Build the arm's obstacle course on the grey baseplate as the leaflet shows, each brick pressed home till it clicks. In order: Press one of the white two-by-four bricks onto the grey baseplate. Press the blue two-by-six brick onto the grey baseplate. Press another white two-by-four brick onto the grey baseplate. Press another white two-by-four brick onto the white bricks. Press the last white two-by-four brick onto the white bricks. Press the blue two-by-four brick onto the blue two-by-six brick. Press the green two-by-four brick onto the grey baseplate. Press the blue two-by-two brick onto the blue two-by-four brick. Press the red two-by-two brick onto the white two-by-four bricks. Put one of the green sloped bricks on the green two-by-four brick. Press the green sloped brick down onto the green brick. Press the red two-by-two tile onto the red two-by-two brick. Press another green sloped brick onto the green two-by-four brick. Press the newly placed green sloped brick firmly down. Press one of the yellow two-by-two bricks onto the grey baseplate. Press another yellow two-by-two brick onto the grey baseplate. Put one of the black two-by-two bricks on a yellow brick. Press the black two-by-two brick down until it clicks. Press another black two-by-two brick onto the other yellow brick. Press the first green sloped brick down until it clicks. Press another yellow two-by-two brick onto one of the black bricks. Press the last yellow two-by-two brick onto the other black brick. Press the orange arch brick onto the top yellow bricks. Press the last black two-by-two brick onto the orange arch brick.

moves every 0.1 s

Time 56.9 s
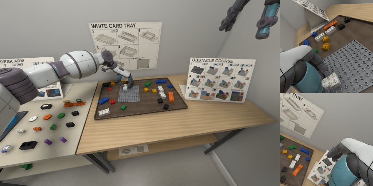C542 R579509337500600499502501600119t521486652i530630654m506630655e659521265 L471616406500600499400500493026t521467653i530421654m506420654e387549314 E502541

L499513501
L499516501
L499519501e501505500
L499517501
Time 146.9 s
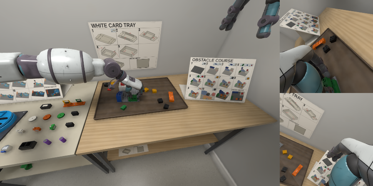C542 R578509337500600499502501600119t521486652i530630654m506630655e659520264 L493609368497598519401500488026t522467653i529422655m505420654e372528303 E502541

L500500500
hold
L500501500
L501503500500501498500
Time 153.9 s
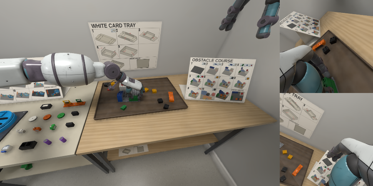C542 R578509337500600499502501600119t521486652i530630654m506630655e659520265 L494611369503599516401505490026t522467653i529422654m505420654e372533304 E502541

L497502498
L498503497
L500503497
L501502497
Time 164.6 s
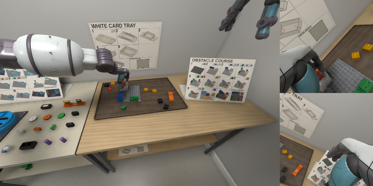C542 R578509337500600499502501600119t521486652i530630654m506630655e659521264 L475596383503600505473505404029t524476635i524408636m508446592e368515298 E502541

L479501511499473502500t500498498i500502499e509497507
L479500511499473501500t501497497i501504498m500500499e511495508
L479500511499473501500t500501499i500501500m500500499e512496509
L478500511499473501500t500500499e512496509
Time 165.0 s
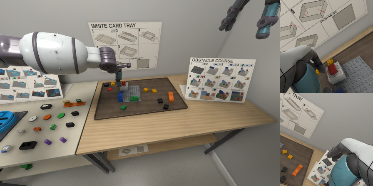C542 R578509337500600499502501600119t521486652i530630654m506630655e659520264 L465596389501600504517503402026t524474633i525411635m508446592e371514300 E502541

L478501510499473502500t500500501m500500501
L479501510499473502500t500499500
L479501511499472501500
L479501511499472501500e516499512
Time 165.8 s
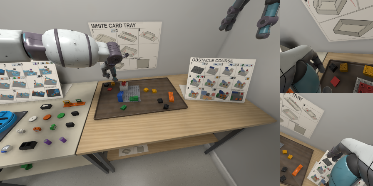C542 R578509337500600499502501600119t521486652i530630654m506630655e659521264 L446596398500600501583500445025t524473633i525410635m508446593e382515308 E502541

L479510510499474501500
L480522509499476501500
L485533508499481500500e514518512
L490540505499487500500e512518510
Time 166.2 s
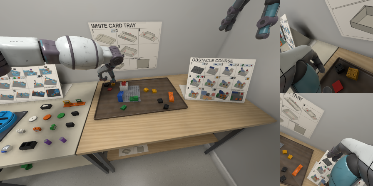C542 R578509337500600499502501600119t521486652i530630654m506630655e659520264 L438606401501600500596500473025t524473633i525410635m508446593e387520313 E502541

L495537503499493501500
L498528501
L500517500
L500507499
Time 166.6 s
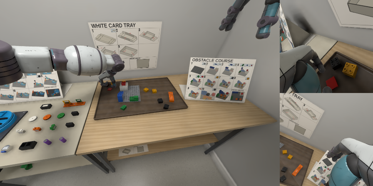C542 R578509337500600499502501600119t521486652i530630654m506630655e659520264 L438616401500600499597500477025t524473633i525410635m508446593e390526315 E502541

hold
hold
hold
L500507501t500499500i500501500
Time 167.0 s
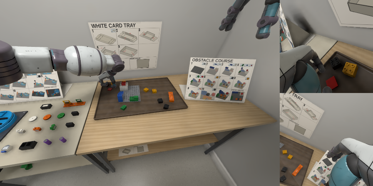C542 R578509337500600499502501600119t521486652i530630654m506630655e659521264 L438617402500600500597500477025t524473633i525410635m508446593e389527315 E502541

L501514502t500497499i500503499m500500498
L501516502500499500500t500499500i500501500m500500499
L500513501m500500501
L500510500m500500501
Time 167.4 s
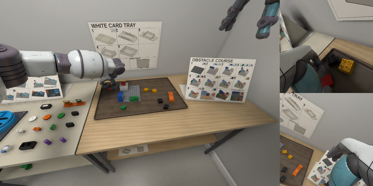C542 R578509337500600499502501600119t521486652i530630654m506630655e659520264 L438623402500600500598500478023t524472633i525411635m508446593e391530316 E502541

L500506500
L500503500
hold
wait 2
Lt500497500i500503500
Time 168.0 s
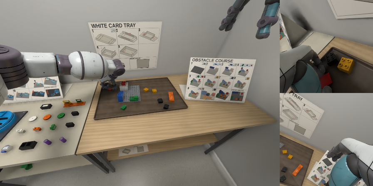C542 R578509337500600499502501600119t521486652i530630654m506630655e659521264 L438624402500600500598500478023t524472633i525411635m508446593e391531317 E502541

Lt500495500i501505500
hold
Li501505500
Li500505500
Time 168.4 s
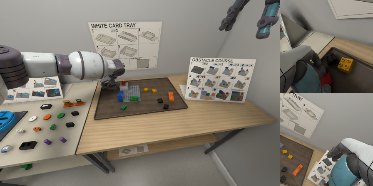C542 R578509337500600499502501600119t521486652i530630654m506630655e659521264 L438624402500600500598500478015t524467633i526418635m508446593e391531317 E502541

Lt500499500i500505500
Lt500498500i500505500
Li500500501
Lt500497499i500503499m500500499
Lt501493497i501507496m500501496
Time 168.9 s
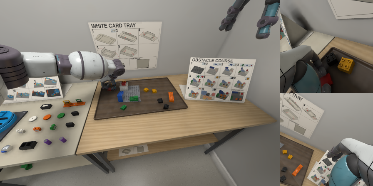C542 R578509337500600499502501600119t521486652i530630654m506630655e659521264 L438624402500600500598500478013t524466634i526420636m508446592e391531317 E502541

Lt501491496i502510495
Lm500500496
L500499500t501489496i502512495m500500496e499497499
L500495500m500500496e498494498
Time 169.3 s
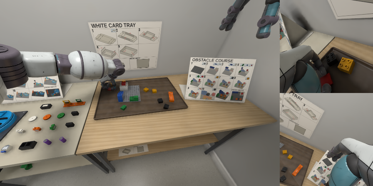C542 R578509337500600499502501600119t521486652i530630654m506630655e659520264 L438623402500600500598500478012t524466634i526420636m508446587e391530316 E502541

L501489500m500500496e497492497
L501483500e499489498
L501475499500502500500m500500496
L503463500500504500500
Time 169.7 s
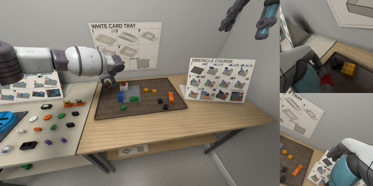C542 R578510337500600499502501600119t521486652i530630654m506630655e660521264 L438615402500600500597500476013t524466634i526421636m508446582e390527316 E502541

L506458500500508500500m500499497
L511460502500514500500e493477492
L516471502500520500500m500499498e494480493
L520483502500523500500e494488494
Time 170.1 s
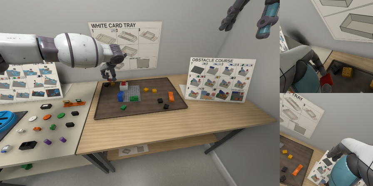C542 R578509337500600499502501600119t521486652i530630654m506630655e659521265 L442601403500600500591500458013t524466634i526421636m508445580e387518313 E502541

L520492502500524500500e494493495
L520498502500525499500e491498494
L520500502500526499500e491498494
L520501502500526499500e492500495
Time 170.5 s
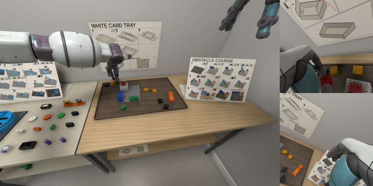C542 R578509337500600499502501600119t521486652i530630654m506630655e659521264 L452599404499600500566500425013t524466634i526421636m508445579e385516311 E502541

L520501502501526499500e492501495
L520502501500525499500e490503494
L520501502500525499500e493503496
L520501503501525499500e493503496
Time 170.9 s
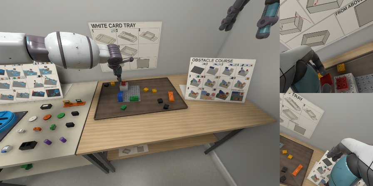C542 R578509337500600499502501600119t521486652i530630654m506630655e659521264 L460599404499600500538500408013t524466634i526421636m508445579e382516309 E502541

L518505502501523499500e494505497
L515506501500519499500
L511510501500514499500
L506513501500508499500
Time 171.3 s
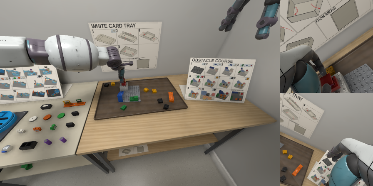C542 R578509337500600499502501600119t521486652i530630654m506630655e659521264 L467601405499600500510500401013t524466634i526421636m508445579e381518309 E502541

L503512500
L501506500500501499500
hold
hold
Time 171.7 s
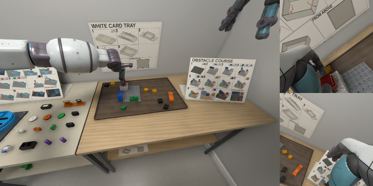C542 R578509337500600499502501600119t521486652i530630654m506630655e660521264 L467604405500600500507500400013t524466634i526421636m508445579e380520309 E502541

hold
L500503502498499499500
L500506504496499499500
L500507503
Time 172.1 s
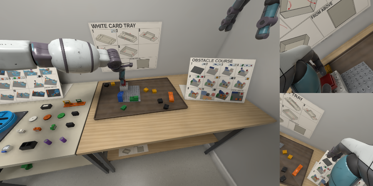C542 R578509337500600499502501600119t521486652i530630654m506630655e660521264 L467606406501600497508497400013t524466634i526421636m508445579e381521309 E502541

L500505502
L498503501
hold
L498501499
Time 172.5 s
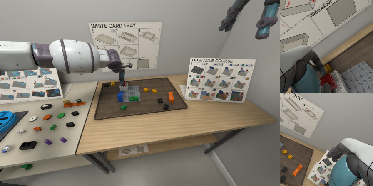C542 R578509337500600499502501600119t521486652i530630654m506630655e660521264 L467607406501600497508497400013t524466634i526421636m508445579e381522310 E502541

L500501498
L501501498
L502501499
L503501499e504497502
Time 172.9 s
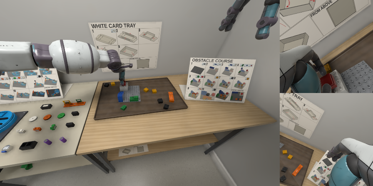C542 R578509337500600499502501600119t521486652i530630654m506630655e660521264 L467607406501600497508497400013t524466634i526421636m508445579e381522310 E502541

L503501500
L502501502
L500501503
L498501503
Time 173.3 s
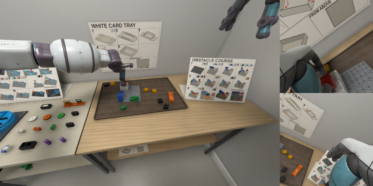C542 R578509337500600499502501600119t521486652i530630654m506630655e659521265 L468607406501600497508497400013t524466634i526421636m508445579e382521310 E502541

L497502502
L498505500
L499508499
L499510498
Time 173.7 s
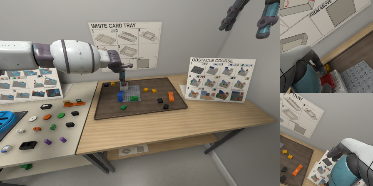C542 R578509337500600499502501600119t521486652i530630654m506630655e659521265 L467608407501600497508497400013t524466634i526420635m508445579e382521310 E502541

L499511499
L499511499
hold
L499505499
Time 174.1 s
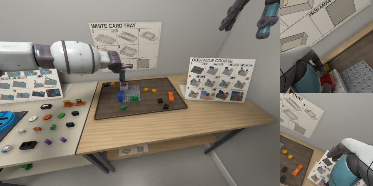C542 R578509337500600499502501600119t521486652i530630654m506630655e659521265 L467608407501600497508497400013t524466633i526420635m508445579e382522311 E502541

L499501499
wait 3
L500500500t500494498i501506498
Lt500500499i500501500
L500500500t500501500i500499500
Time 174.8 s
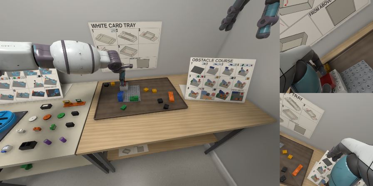C542 R578509337500600499502501600119t521486652i530630654m506630655e659520264 L467608406501600497508497400014t525467634i526420635m508445579e382522310 E502541

Lt500501500
Lt500502500i500498500
Li500498500
L500499500t500505500i499495500m500500501
L500496500t500507501i499491500m500501507
L500490498500499500500t500505500m500502509e501491499
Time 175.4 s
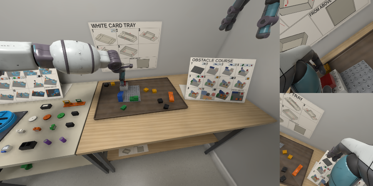C542 R578509337500600499502501600119t521486652i530630654m506630655e659520264 L467608406501600497508496400020t524471634i525416635m508445579e382522310 E502541

L500485494500497500500m500501509
L502484483500492500500t500500499m500499507
L503487472500486500500
L504492464501482500500t500499500m500499503e500491498
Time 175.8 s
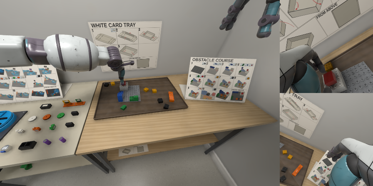C542 R578508337500600499502501600119t521486652i530630654m506630655e659520264 L468601401502600497517497401026t524474633i525410635m508446591e380517308 E502541

L504497461500480501500e503490500
L505500459500479501500e505492502
L505501458500479501500e508494504
L505501458499479502500
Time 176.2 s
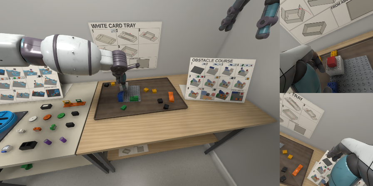C542 R578509337500600499502501600119t521486652i530630654m506630655e659521264 L470600382503600500548499412026t524474634i525410635m508445593e381515308 E502541

L505501458499479502500
L505501458499479502500e512499508
L504503459499479501500e515500509
L505510460499480501500e515502510
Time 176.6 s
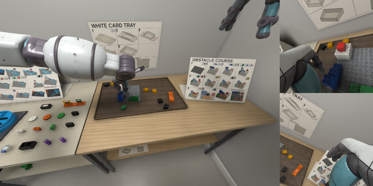C542 R578509337500600499502501600119t521486652i530630654m506630655e659521264 L472601365502600501572499431026t524474634i525410635m508445593e385514311 E502541

L504518462499481502500
L503528471499486502500
L503533482499491501500
L501531491498495501500e510515508
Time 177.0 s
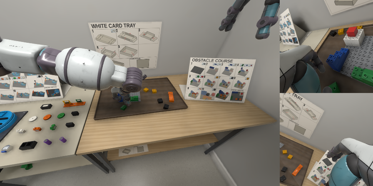C542 R578509337500600499502501600119t521486652i530630654m506630655e659521264 L473611352501600501585500448026t524474634i525410635m508445593e390521315 E502541

L500522496e506511505
L500511499e502505502
L500504499
hold
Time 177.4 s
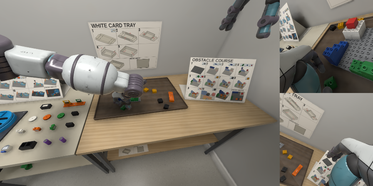C542 R578509337500600499502501600119t521486652i530630654m506630655e659520264 L473617351500600500586500449026t524474634i525410635m508445593e392523316 E502541

hold
L501507500t500499500i500502500
L501513500t500498499i500503499m500500499
L501515500t500499500i500501500m500501500
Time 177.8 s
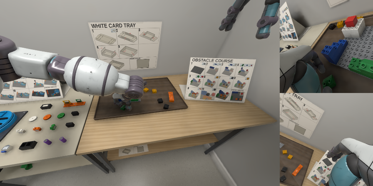C542 R578509337500600499502501600119t521486652i530630654m506630655e659521264 L473620351500600500586500449024t524473633i525411635m508445593e393525317 E502541

L501512500m500500501
L500509500m500500501
L500506500
L500503500
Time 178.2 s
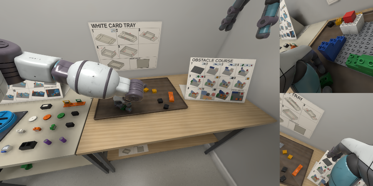C542 R578509337500600499502501600119t521486652i530630654m506630655e659521264 L474624351500600500586500449024t524472634i525411635m508446593e393528318 E502541

hold
hold
Lt500496500i500504500
Lt500495500i501505500
Li501505500
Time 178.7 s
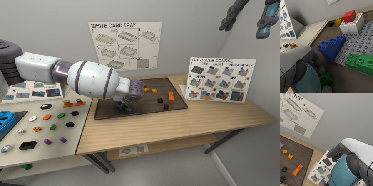C542 R578509337500600499502501600119t521486652i530630654m506630655e659521264 L474624351500600500586500449021t524471634i525413635m508446593e393528318 E502541

Lt500497500i501505500
Li500505500
Lt500498500i500505500
Lt500501499i500502499m500500499
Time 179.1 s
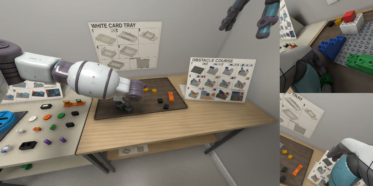C542 R578509337500600499502501600119t521486652i530630654m506630655e659521264 L474624351500600500586500449014t524467634i526419636m508446593e393528318 E502541

Lt500496497i501505497m500500496
Lt501492497i502508496
Lt501491497m500500496
L500499500t501490497i502511496m500500496
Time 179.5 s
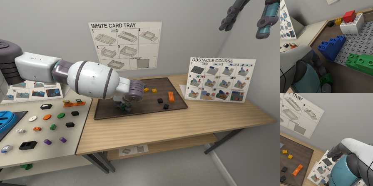C542 R578509337500600499502501600119t521486652i530630654m506630655e659521265 L474624351500600500586500449013t525466633i526420635m508446589e393528318 E502541

L500496501m500500496
L500490501m500500496
L500484500m500500496e499488498
Re501500499 L501476501500502500500e497483497
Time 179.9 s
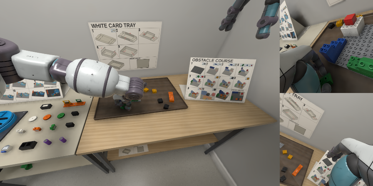C542 R578509337500600499502501600119t521486652i530630654m506630655e660521264 L474620351500600500586500449013t525466633i526420636m508445584e393526317 E502541

Re500500500 L503468503500506500500m500500496e495479494
L504468508500511500500e493480493
L507473513500518500500e491482492
L509483516500523500500m500499498e490487492
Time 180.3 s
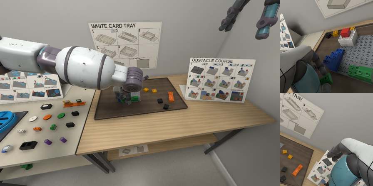C542 R578509337500600499502501600119t521486652i530630654m506630655e659521264 L475608355500600500577500436013t525466633i526420636m509445580e390517315 E502541

L509492517500524500500e491492493
L509497518500525499500e489495492
L509500517500525499500e488498492
L509501517501525499500e487501492
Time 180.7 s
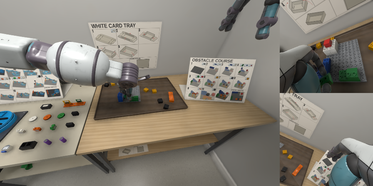C542 R578509337500600499502501600119t521486652i530630654m506630655e659521264 L480605362499600499549500413013t525466633i526420636m508444578e386514312 E502541

L510501518501525499500e486501492
L509503516501524499500e488504493
L507505514501521499500e490504494
L506509510500515499500
